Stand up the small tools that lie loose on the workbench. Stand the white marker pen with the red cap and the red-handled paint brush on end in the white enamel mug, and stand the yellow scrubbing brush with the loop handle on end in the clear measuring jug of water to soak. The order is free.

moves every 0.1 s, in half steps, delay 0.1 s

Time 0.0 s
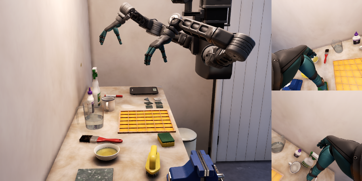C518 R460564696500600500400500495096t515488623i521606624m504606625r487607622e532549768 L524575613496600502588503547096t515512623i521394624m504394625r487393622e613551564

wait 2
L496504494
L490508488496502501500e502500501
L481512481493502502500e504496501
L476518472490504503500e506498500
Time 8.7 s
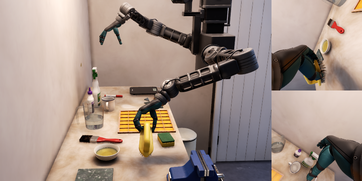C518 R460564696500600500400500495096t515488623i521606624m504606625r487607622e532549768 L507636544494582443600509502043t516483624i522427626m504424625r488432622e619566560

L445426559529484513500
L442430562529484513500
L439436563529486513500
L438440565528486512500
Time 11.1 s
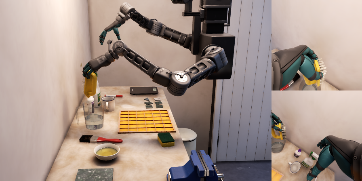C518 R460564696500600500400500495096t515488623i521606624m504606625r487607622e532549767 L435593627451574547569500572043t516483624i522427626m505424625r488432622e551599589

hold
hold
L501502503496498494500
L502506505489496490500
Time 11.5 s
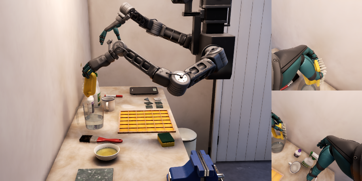C518 R460564696500600500400500495096t515488623i521606624m504606625r487607622e532549768 L434593627451574547569500573043t516483624i522427626m505424625r488432622e550599589

L503510510485492484500
L504520508481490481500
L502540505488494487500
L502564501
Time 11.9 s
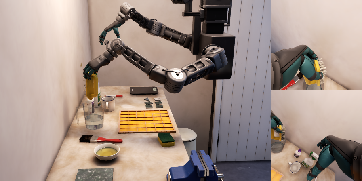C518 R460564696500600500400500495096t515488623i521606624m504606625r487607622e532549768 L435597628458583536565500576043t516483624i522427626m505424625r488432622e547597593

L503578499e519530490
L503578499e519526488
L501578498
L503578499
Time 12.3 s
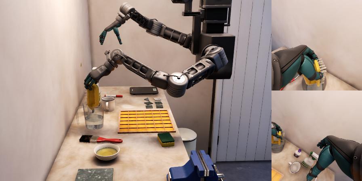C518 R460564696500600500400500495096t515488623i521606624m504606625r487607622e532549768 L435613628458584535565500576043t516483624i522427626m505424625r488432622e549602592

L502574501501500503500
L503568499503500503500
L503556497503500503500
L504540495503500503500
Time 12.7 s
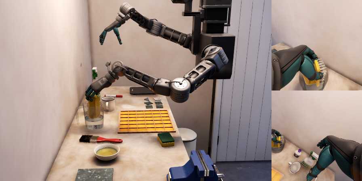C518 R460564696500600500400500495096t515488623i521606624m504606625r487607622e532549768 L436628628457583536565500576043t516483624i522427626m505424625r488432622e553609591

L504526495503500503500
L503518497
Lt502476495i498516496m500509497
Lt502478495i498515496
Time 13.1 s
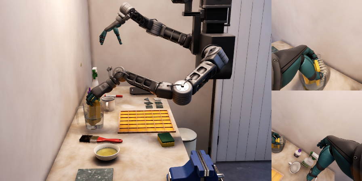C518 R460564696500600500400500495096t515488623i521606624m504606625r487607622e532549768 L436634627456582537564500576043t516483624i522427626m504424625r488432622e556612590

hold
Li499515497
Lt501483497i499511498m501506499
Lt500494500i500504500m500502500
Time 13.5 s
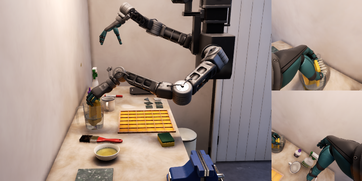C518 R460564696500600500400500495096t515488623i521606624m504606625r487607622e532549768 L436634627456582537564500576043t517484624i521427626m504425624r488432622e556612590

Lt500501500i500499500m500499500r500499500
Lt500503500i500497500m500497500r500496500
Lt500504500i500495500m500495500r500494500
Lt499506499i500490499m500491500r500488500
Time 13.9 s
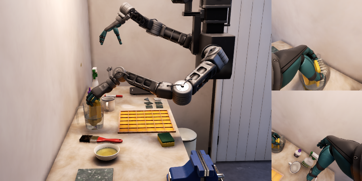C518 R460564696500600500400500495096t515488623i521606624m504606625r487607622e532549768 L436634627456582537564500576048t516487625i521424626m504422625r488430622e556612590

Lt499504500i500493500m500495501r500488500
Lt499501500m500499501
Lm500501500
L506488496i500501500
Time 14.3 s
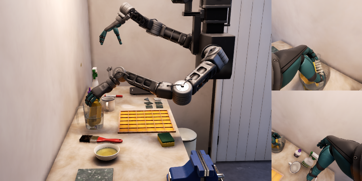C518 R460564696500600500400500495096t515488623i521606624m504606625r487607622e532549768 L436634627456582537564500576059t515491624i521417626m504417626r488417622e556612590

L510474491t500499500e508486484
L514460484
L517452481
L519450481
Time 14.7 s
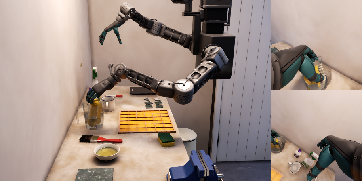C518 R460564696500600500400500495096t515488623i521606624m504606625r487607622e532549768 L439627625456582537564500576058t515490624i521417626m504417625r488417622e557610587

L517454483
L514464486
L510474489
L506486494
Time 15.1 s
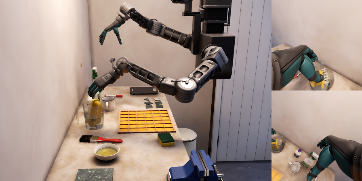C518 R460564696500600500400500495096t515488623i521606624m504606625r487607622e532549768 L442619621456582537565500576058t515490624i521417626m504417625r488417622e559607584

hold
hold
hold
Li500499500m500501500
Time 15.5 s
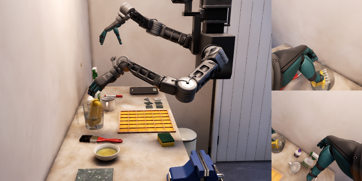C518 R460564696500600500400500495096t515488623i521606624m504606625r487607622e532549768 L443618621456582537565500576058t515490624i521417626m504417625r488417622e559606583

Lt500505501i499493501m500511497r500506499
Lt500513500i497485500m501526482r501527488
Lt500519499i496484499m502537460r501539469
Lt500517498i496485497m502526456r502534455
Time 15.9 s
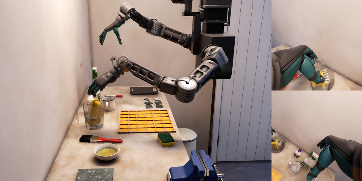C518 R460564696500600500400500495096t515488623i521606624m504606625r487607622e532549768 L443618621456582537565500576062t515498625i519406626m505437614r488435615e559606583

Lm501512470r501516459
L500498500r501504476
Lm500500496r501500491
Lm500500498r500500497
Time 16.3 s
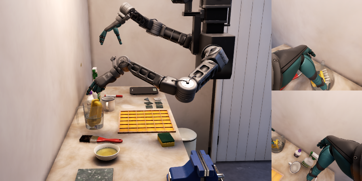C518 R460564696500600500400500495096t515488623i521606624m504606625r487607622e532549768 L443617621456582537565500576071t515512623i516395624m506457576r490460568e559606583

hold
Lr500500499
L503506492500496500500t500489501i500518502
L510514478500490500500
L520526461499484497500t500486501i500515501
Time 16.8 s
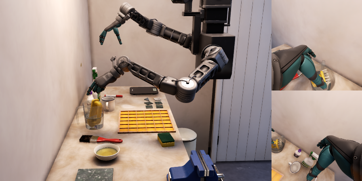C518 R460564696500600500400500495096t515488623i521606624m504606625r487607622e532549768 L443618620455582537564500577067t515510624i516399625m506457574r490460566e559606583

L527536444498478495500t500488500e527500478
L531544437498474495500t500489500i500504500e530500477
L533548431499472496500t500493500i500508500m500500499r500500499
L533556431499472496500i500503500m501500500
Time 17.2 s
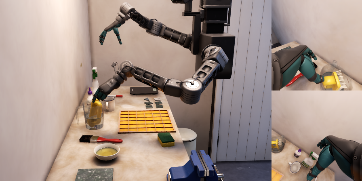C518 R460564696500600500400500495096t515488623i521606624m504606625r487607622e532549768 L449626608452583527549500587041t515492624i516415626m506457574r490460566e564607579

L530560434498472495500t500490499i500509499m500500499
L528564440498472495500t499500500i500498500m500500501
L526570446498474495500t500502500r500500501
L522572455497476497500
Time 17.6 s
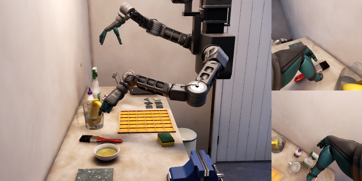C518 R460564696500600500400500495096t515488623i521606624m504606625r487607622e532549768 L455639594450585517531499595033t515487624i516420625m506457574r490460565e571609576

L517570466497480497500t500502500e508514503
L510560478499484497500e500512506
L508546484499488497500
L505532491499492497500
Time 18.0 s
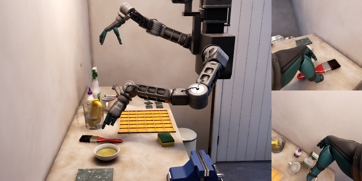C518 R460564696500600500400500495096t515488623i521606624m504606625r487607622e532549768 L458653587451586509517500599038t515490624i516417626m506457575r490460566e573612576

hold
hold
hold
hold
L492514493
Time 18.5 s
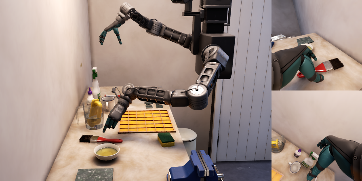C518 R460564696500600500400500495096t515488623i521606624m504606625r487607622e532549768 L459656586451587507515500599038t515490624i516417626m506457575r490460566e572613577

L484528486
L479542482
L481546483
L485544488
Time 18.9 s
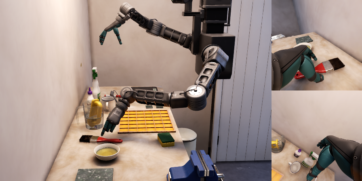C518 R460564696500600500400500495096t515488623i521606624m504606625r487607622e532549768 L456661583451587507515500599038t515490624i516417626m506457575r490460566e571615579

L491536495
L494526498
L497520497
L497510497
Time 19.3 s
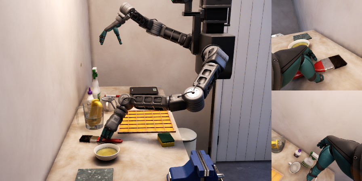C518 R460564696500600500400500495096t515488623i521606624m504606625r487607622e532549768 L454669582451587507515500599038t515490624i516417626m506457575r490460566e569618582

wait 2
Lt500499500
L502504501
L502508501t500498500
L500510500
Lt499498500
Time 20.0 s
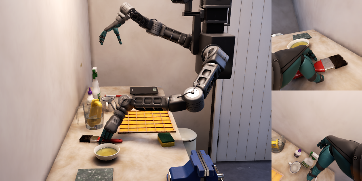C518 R460564696500600500400500495096t515488623i521606624m504606625r487607622e532549768 L453670581451587507515500599039t516491624i516417626m506457575r490460566e569618582

L501510503
Li499500500
Lt498498500
Lt498494500i499505500
Lt499495500
hold
Lt499495500i500505500
hold
Li500505500
Lt498500500i500505500
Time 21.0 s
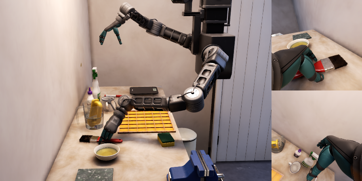C518 R460564696500600500400500495096t515488623i521606624m504606625r487607622e532549768 L453670581451587507515500599034t517488624i515421626m506457575r490460566e569618582

Li500505500
Li500506500
Li500506500
L503510503i500507499
Li500507499
Li500507500
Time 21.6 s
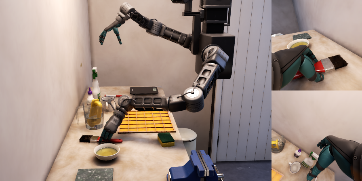C518 R460564696500600500400500495096t515488623i521606624m504606625r487607622e532549768 L453670581451587507515500599032t517488624i515427626m506457575r490460566e569618582

Lt498500500
Li500505500
Li500507500
hold
Li500508499
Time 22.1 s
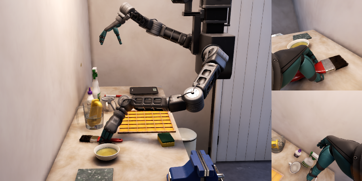C518 R460564695500600500400500495096t515488623i521606624m504606625r487607622e532549768 L453670580451587507515501599031t517489624i515431626m506457575r490460566e569618582

Li501510499
hold
Lt499491500i501508498m500500499r500500499
Lt500478497i502518493m500500497r500500497
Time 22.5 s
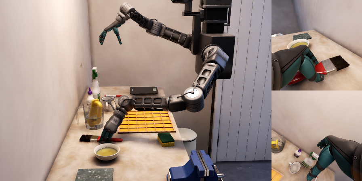C518 R460564695500600500400500495096t515488623i521606624m504606625r487607622e532549768 L453670580451587507515501599028t516489624i516436626m506457575r490460566e569618582

Lt501467493i504528487
L503510503500500500500t501465492i505530486m500500497r500500497
L501510503i505530486m500500497r500500497
Lm500500497r500500497
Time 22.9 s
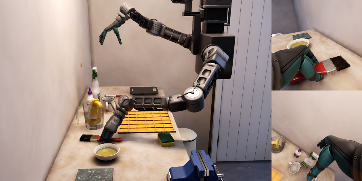C518 R460564696500600500400500495096t515488623i521606624m504606625r487607622e532549768 L453670581451587508515500599024t517486624i518438626m506456572r490460563e569618582

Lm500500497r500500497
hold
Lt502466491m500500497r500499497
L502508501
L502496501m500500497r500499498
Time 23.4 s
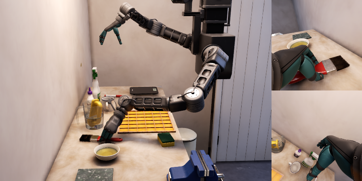C518 R460564696500600500400500495096t515488623i521606624m504606625r487607622e532549768 L453670581450586508515500599024t516486624i516438625m506456568r490460559e569618582

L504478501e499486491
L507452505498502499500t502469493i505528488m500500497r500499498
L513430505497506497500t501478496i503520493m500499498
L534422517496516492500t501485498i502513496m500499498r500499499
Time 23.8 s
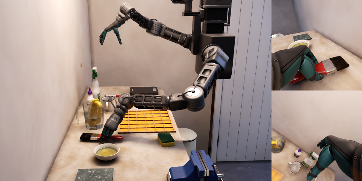C518 R460564696500600500400500495096t515488623i521606624m504606625r487607622e532549768 L454665581451587507515500599019t516483624i516441625m506456564r490458557e570616580

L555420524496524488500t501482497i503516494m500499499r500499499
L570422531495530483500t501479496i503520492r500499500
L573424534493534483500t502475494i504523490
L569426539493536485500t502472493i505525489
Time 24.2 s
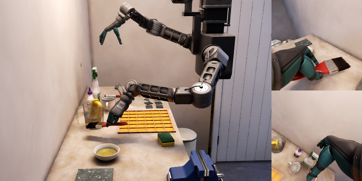C518 R460564696500600500400500495096t515488623i521606624m504606625r487607622e532549768 L464649586459591511531502595020t516483624i516440625m506455562r490457555e577608572

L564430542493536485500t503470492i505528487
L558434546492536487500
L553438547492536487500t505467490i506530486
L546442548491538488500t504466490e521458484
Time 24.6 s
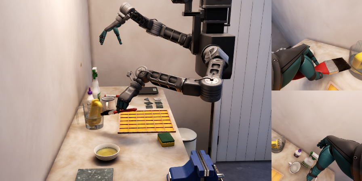C518 R460564696500600500400500495096t515488623i521606624m504606625r487607622e532549768 L478634595472595514554503584019t515482624i516441625m506455562r490457556e586599565

L541444551491538488500e512466490
L537448551491538490500
L532454554491538490500
L527456554490536492500
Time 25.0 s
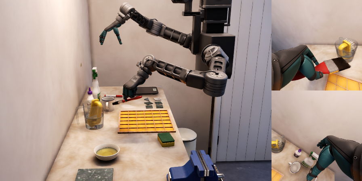C518 R460564696500600500400500495096t515488623i521606624m504606625r487607622e532549768 L488622606483598514575504566019t516482624i516441625m506455562r490457556e589592563

L522460557489536494500
L518462557489538494500
L513466558489538494500
L509470558489538496500
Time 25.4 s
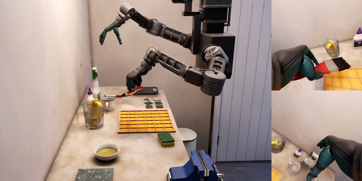C518 R460564696500600500400500495096t515488623i521606624m504606625r487607622e532549768 L493614618491599509590504543019t516482624i516441625m506455562r490457556e585591564

L504474559490536499500
L501476558489536500500
L496480558487538500500
L492484559487538500500
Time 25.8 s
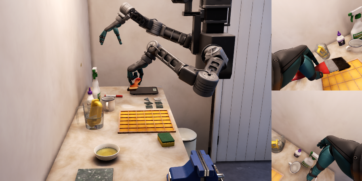C518 R460564696500600500400500495096t515488623i521606624m504606625r487607622e532549768 L495608630494600502599505516019t516482624i516441625m506455562r490457556e578594567

L487486559487536500500
L483490560489536502500
L479492558488536504500
L475496557487536506500
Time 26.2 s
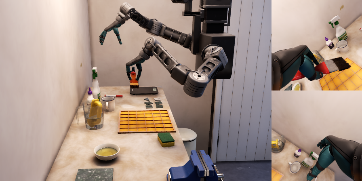C518 R460564696500600500400500495096t515488623i521606624m504606625r487607622e532549768 L493605640494600495600505492019t516482624i516441625m506455562r490457556e567596573

L471498558487536506500e460498528
L467502556487536506500e458496534
L463504555487536508500
L461508554487536508500
